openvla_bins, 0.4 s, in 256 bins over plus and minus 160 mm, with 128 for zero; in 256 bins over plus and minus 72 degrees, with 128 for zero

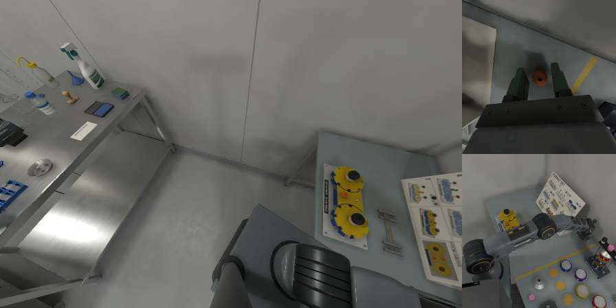R 855 573 495, 33 42 84, 20 84 -50, 42. Base. Camera 1600, 0 -52 -86

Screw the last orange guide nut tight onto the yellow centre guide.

128 130 132 128 128 128 38 128 128 128
